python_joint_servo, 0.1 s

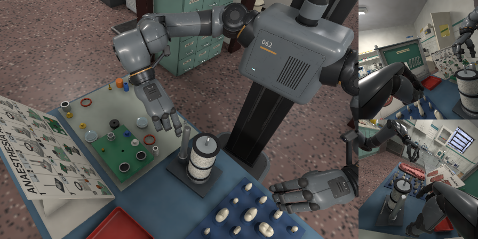R joints 50 65 -26 109 106 -77 -13, 541 -142 223, -12 14 -98, 40 91 8, 49, tips 17 2 124, 27 90 125, 6 44 75, -13 41 66. L joints 11 42 7 135 66 -67 22, 529 177 236, 23 -53 -82, -84 32 -44, 0, tips 16 -38 123, 24 -49 124, 6 -50 124, -13 -51 121. Torso joints 614. Base. Camera 849 101 723, -53 -35 -77, -62 78 7
right.servo_j([0.875, 1.127, -0.445, 1.910, 1.848, -1.350, -0.225])
right.gripper.move(0.049)
right.move_thumb(0.017, 0.002, 0.124)
right.move_index(0.027, 0.090, 0.125)
right.move_middle(0.006, 0.044, 0.075)
right.move_ring(-0.013, 0.041, 0.066)
left.servo_j([0.190, 0.740, 0.124, 2.364, 1.148, -1.176, 0.383])
left.gripper.move(0.000)
left.move_thumb(0.016, -0.038, 0.123)
left.move_index(0.024, -0.049, 0.124)
left.move_middle(0.006, -0.050, 0.124)
left.move_ring(-0.013, -0.051, 0.121)
torso.move(0.614)
base.move(0.000, 0.000, 0.000)

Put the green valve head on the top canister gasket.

right.servo_j([0.787, 1.151, -0.383, 1.823, 1.901, -1.367, -0.430])
right.gripper.move(0.051)
right.move_thumb(0.017, 0.001, 0.124)
right.move_index(0.027, 0.092, 0.125)
right.move_middle(0.006, 0.043, 0.075)
right.move_ring(-0.013, 0.040, 0.067)
left.servo_j([0.190, 0.740, 0.123, 2.364, 1.147, -1.176, 0.384])
left.move_thumb(0.016, -0.041, 0.122)
left.move_index(0.024, -0.051, 0.124)
left.move_middle(0.006, -0.050, 0.123)
left.move_ring(-0.013, -0.052, 0.121)
